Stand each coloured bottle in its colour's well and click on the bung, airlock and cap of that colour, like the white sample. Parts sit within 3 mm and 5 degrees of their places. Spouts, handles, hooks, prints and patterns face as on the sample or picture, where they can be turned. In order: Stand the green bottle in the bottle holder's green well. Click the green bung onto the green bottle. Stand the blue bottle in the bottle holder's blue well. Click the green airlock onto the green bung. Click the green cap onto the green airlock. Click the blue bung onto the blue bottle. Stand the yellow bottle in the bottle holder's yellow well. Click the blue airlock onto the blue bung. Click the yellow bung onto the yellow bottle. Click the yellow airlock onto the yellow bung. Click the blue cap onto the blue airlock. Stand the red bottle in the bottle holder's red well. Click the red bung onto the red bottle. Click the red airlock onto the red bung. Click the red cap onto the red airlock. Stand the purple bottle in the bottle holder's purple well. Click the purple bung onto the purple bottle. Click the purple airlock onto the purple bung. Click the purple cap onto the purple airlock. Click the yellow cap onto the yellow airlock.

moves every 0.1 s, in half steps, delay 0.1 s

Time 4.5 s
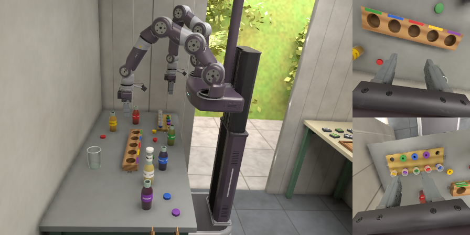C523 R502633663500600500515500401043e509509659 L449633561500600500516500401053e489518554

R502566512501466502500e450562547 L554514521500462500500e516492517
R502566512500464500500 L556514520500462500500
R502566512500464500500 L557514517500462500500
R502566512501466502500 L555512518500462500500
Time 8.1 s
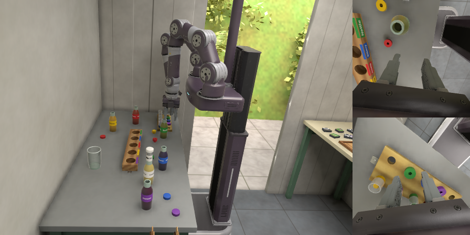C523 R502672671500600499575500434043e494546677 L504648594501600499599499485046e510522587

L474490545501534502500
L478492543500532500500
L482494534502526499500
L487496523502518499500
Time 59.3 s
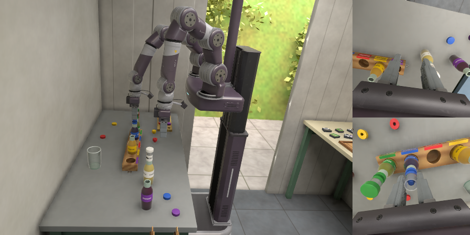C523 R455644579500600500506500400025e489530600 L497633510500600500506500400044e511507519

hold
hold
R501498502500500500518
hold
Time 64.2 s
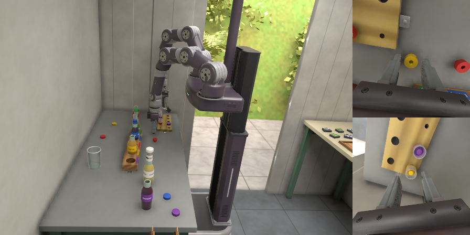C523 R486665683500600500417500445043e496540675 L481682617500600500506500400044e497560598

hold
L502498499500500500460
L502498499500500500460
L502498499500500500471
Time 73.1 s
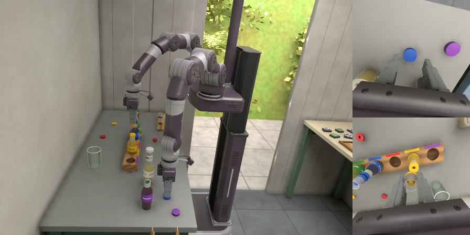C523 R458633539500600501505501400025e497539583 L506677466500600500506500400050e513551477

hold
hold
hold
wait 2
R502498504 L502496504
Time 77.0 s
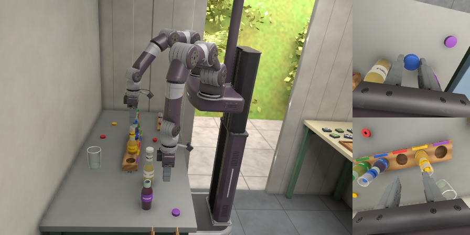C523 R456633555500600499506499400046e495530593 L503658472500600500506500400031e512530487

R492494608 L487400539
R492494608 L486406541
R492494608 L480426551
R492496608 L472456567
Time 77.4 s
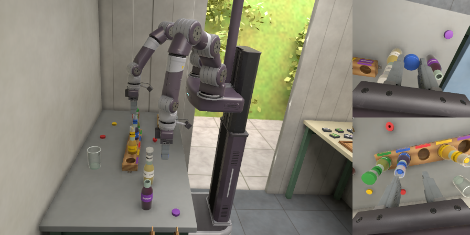C523 R454632578500600500506500400046e493524605 L500637480500600499506499400031e514513500

R492498608 L464478582
R489500608 L459490594
R490500609 L457496602e458492561
R492500608e492494532 L458496604e457494564
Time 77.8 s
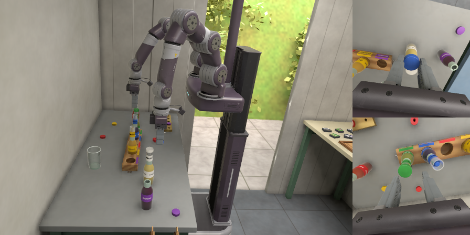C523 R451632600500600500506500400046e491520618 L491633498500600500506500400031e507509512

R491510607500500500500e488504558 L458496604
R492526604 L458498604
R493538601 L458496604
R492542600 L455496603
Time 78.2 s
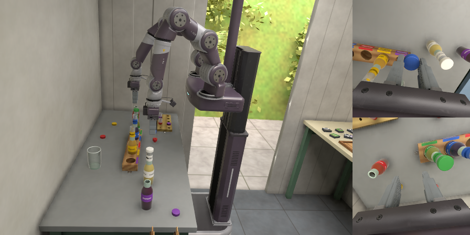C523 R449635623500600499506499400046e488523630 L482633520500600500506500400031e501508528

R492546597 L455498603
R493546594 L457496602
R495540580 L457496602501500502500
R495530559 L457496602
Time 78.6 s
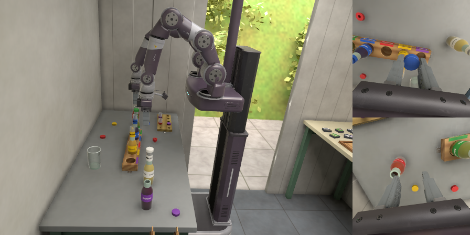C523 R447645643500600499506499400046e483530642 L472632541500600500506500400031e497510543

R496518536 L457498602
R501506515 L456498600
L458496599
L458496597
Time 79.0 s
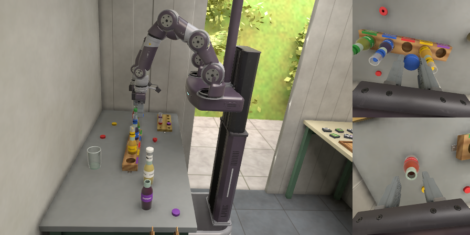C523 R447648650500600500506500400046e482532645 L463632563500600499506499400031e495513557

L464498585
L473498564
L485498540
hold
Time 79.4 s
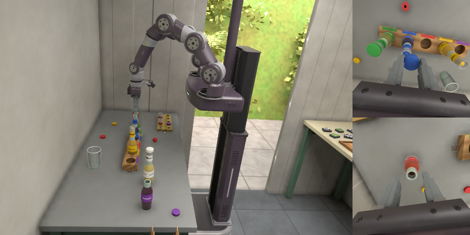C523 R446648650500600500506500400046e482532644 L456631579500600500506500400031e493517565

hold
hold
hold
hold
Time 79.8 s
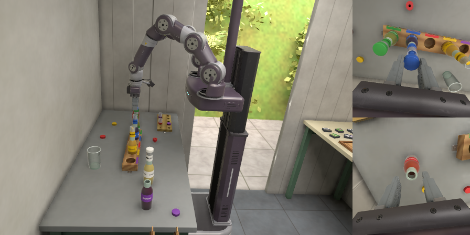C523 R447648650500600500506500400046e482532644 L455631580500600500506500400031e493517565

R501498497 L501500497
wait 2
L504498498
hold
L502502499
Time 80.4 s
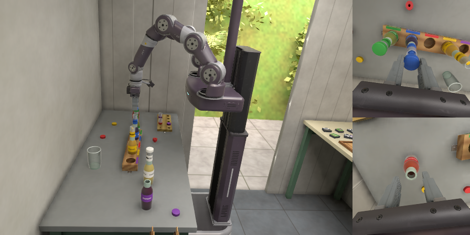C523 R446648649500600500506500400046e482532644 L455631580500600500506500400031e493517565

L501520497
L503538496
L503538496
L504526498
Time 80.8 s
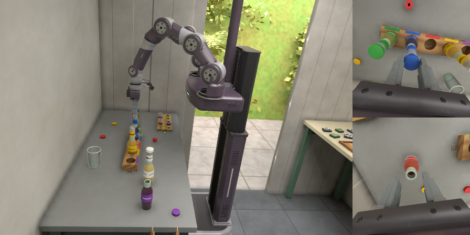C523 R446648649500600500506500400046e482532644 L455638580500600500506500400031e490521566

L502518499
L504514498
L502508499500500500500
hold
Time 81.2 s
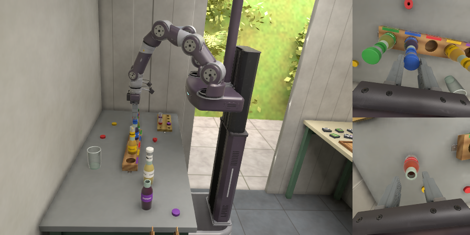C523 R446648649500600500506500400046e482532644 L455641580500600500506500400031e489524566

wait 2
L502510499
L502518499
L504528498
R499502498 L503536496
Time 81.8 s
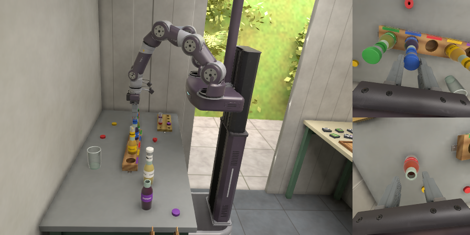C523 R447648649500600500506500400046e482532644 L455641580500600500506500400031e488525566

R497524499 L503536496
R497544499 L504534498
R496544500 L502518499
R496530500 L504500498
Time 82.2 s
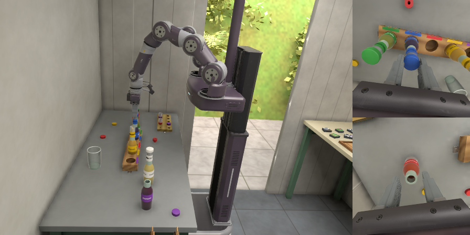C523 R447654649500600500506500400046e480538645 L455641580499600500506500400031e489524566

R497514499 L504498498
R504500498 L504496498
hold
hold
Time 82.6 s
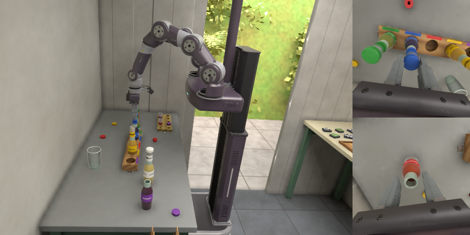C523 R446657650500600500506500400046e479539645 L455641580500600500506500400031e489524566

hold
hold
R500498500500500500460 L502498499500500500513
R502498499500500500460
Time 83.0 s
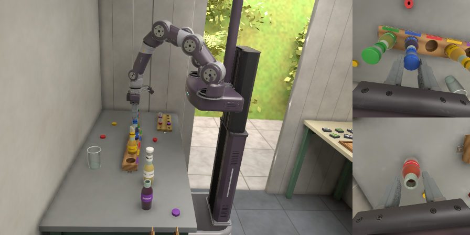C523 R446657650500600500506500400046e479539645 L455641580500600500506500400031e489524566

R504498498500500500460
R504498498500500500490 L504498498
R502484495500500500490 L504488495
R502460487500500500490 L504470491
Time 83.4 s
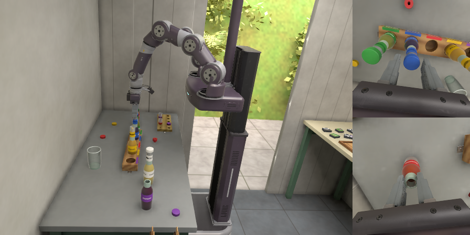C523 R446657649500600500506500400025e480539644 L455641580500600500506500400044e490523566

R502434474 L514460475
R507416453 L528466454
R509408436 L539478432
R508408430 L545488418
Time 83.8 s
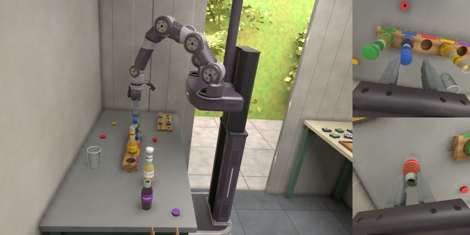C523 R447643642499600500506500400025e486525638 L459634573499600500506500400044e494515560

R506410431 L548494411
R506410431 L549496408499500498500
R507410433 L549498408
R507410433e523474483 L552498409e504484444
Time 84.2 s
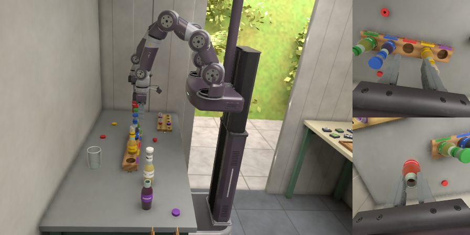C523 R449624628500600500506500400025e495513631 L468633554499600501506501400044e497511548

R508414430 L552498409
R507420428 L549500408
R511440422 L548500411
R510466409500500500500 L547498414
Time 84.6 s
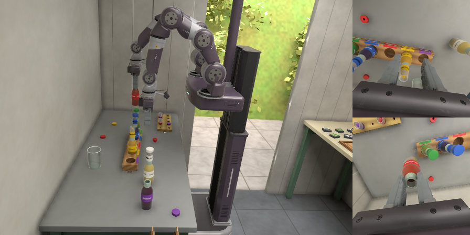C523 R450607613500600500506500400025e503506624 L479633534499600501506501400044e499508534

R511486397 L542500426
R512494390 L530500446
R514498389 L519498467
R513498391 L509498486
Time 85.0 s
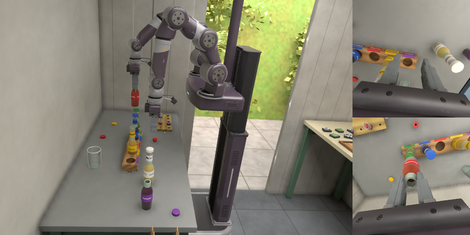C523 R453604590500600501506501400025e503508614 L486632520500600500506500400044e503507525

R513502396
R512512403498500501500
R511532422
R509556448
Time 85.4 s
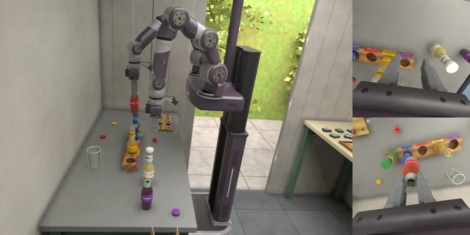C523 R455606569500600501506501400025e501514602 L487632519500600500506500400044e503507525

R505580470
R503596480
R505604484
R506604486
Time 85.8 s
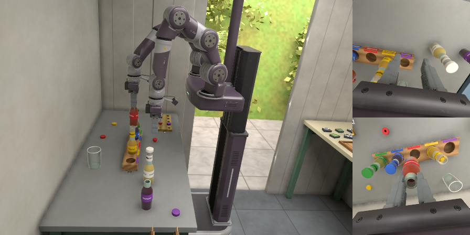C523 R456625562500600500506500400025e496526595 L487632519500600500506500400044e503507525

R504590486
R504566491
R503538496
R503514501
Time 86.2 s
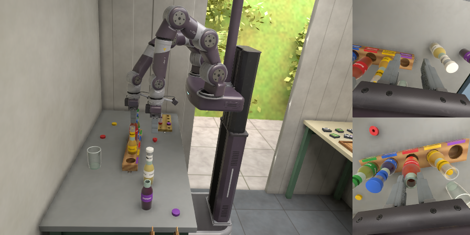C523 R456642559500600500506500400025e493537591 L486633519500600500506500400044e503507525

hold
hold
hold
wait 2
R502496504 L502498504
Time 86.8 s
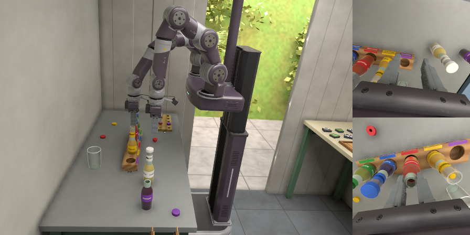C523 R456643559500600500506500400025e493538591 L487633519500600500506500400044e503507525

L503498505
hold
hold
hold
R501510502
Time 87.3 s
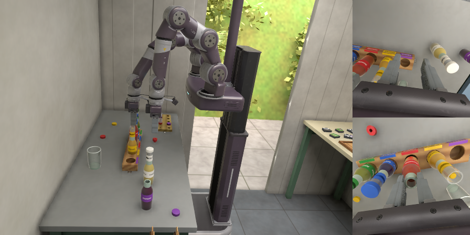C523 R456643559500600500506500400025e493538591 L487633520500600500506500400044e503507525

R501524502
R502528504
R504528503
R504528503
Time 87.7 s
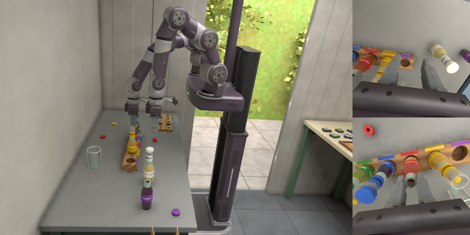C523 R456649559500600500506500400025e492542590 L487633520500600500506500400044e503507525

R501526502
R502522504
R504514503
R504506503
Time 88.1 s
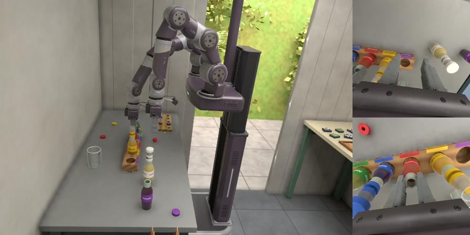C523 R456655559500600500506500400025e491547589 L487633520500600500506500400044e503507525

hold
hold
R501500502500500500517
hold
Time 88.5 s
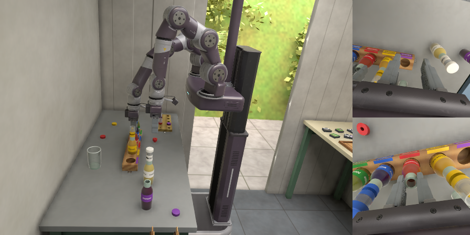C523 R456655559500600500506500400037e491547589 L487633520500600500506500400044e503507525

hold
hold
R502482504
R502456504
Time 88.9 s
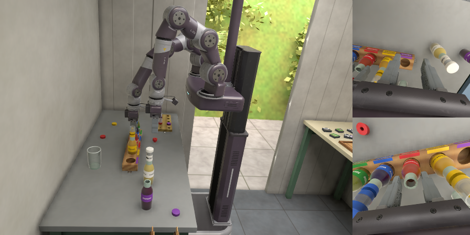C523 R456654559500600500506500400042e491546589 L487633520500600500506500400044e503507525

R505430509
R511410521
R515410537
R522428554
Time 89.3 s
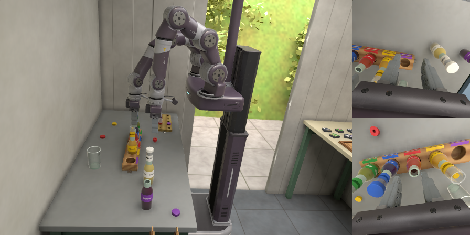C523 R458638563500600500506500400042e495531594 L487633520500600500506500400044e503507525

R528454574 L500504513
R534476590 L500518534
R541494603 L500532559
R543506606 L497544581
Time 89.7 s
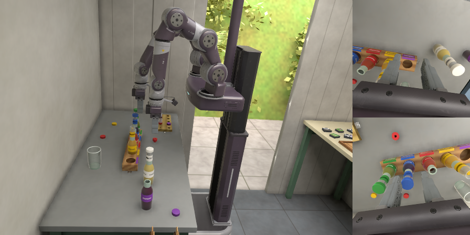C523 R465632581499600499506500400042e499520605 L486637526500600500506500400044e499510529

R542522605e504488525 L499550591e473548569
R539538599 L499554593
R539548595 L499552593
R538552593 L495550593
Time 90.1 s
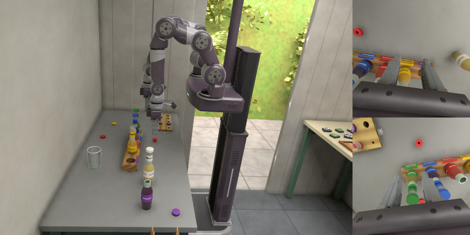C523 R472639602500600500506500400042e498519614 L486649546500600499506499400044e491522546

R539554595 L495552593
R541554594500500500500 L495552593
R540554592 L495550593
R540554592 L495552593
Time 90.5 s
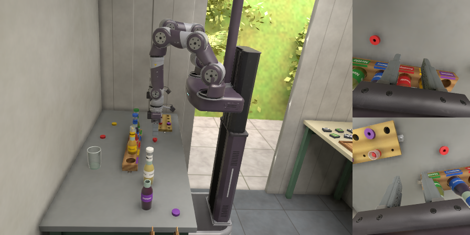C523 R480651622500600500506500400042e491526624 L485660566500600499506499400044e490533564

R537552591 L495552593
R535550588500500500500 L496550590
R530542574 L496542579e506546562
R523532556 L495530559e500534547
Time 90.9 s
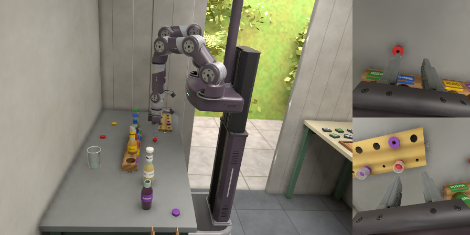C523 R487662640500600499506499400042e491536640 L485672584500600499506499400044e491545580

R513518534 L495516537e502520526
R506506511 L495506516e503508510
R502500499
hold
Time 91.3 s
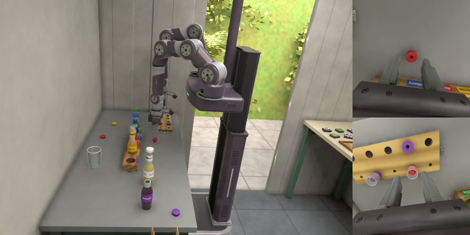C523 R489665645500600500506500400042e493538644 L485674589500600500506500400044e491548584

hold
hold
hold
R503500496 L503498496
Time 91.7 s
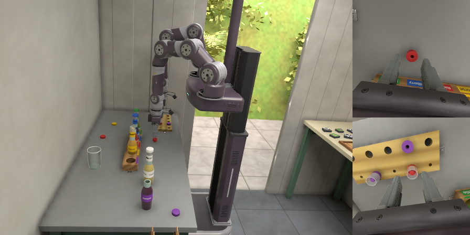C523 R489665645500600500506500400042e493538644 L484674589500600500506500400044e492548584

hold
L501498497
hold
hold
L501520497
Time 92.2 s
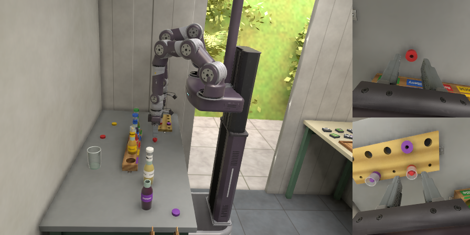C523 R489665645500600500506500400042e493539644 L484674589500600500506500400044e492548584

L501542497
L502540499
L502526499
L500512500
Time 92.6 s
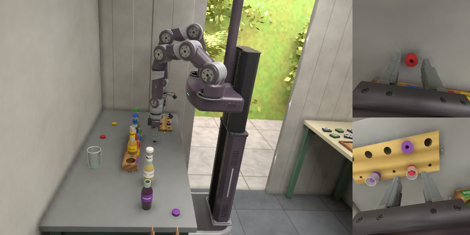C523 R489665645500600500506500400042e493539644 L484681589500600500506500400044e491555584

hold
hold
L502498499500500500460
L502498499500500500460
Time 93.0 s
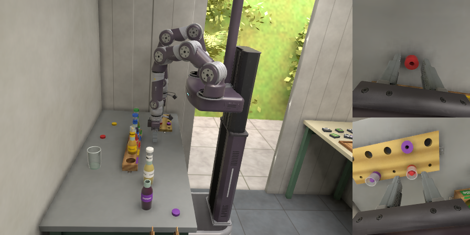C523 R489665645500600500506500400042e493539644 L484683589500600500506500400035e491556584

L502498499500500500465
hold
L501494497
L499474494
L495448491
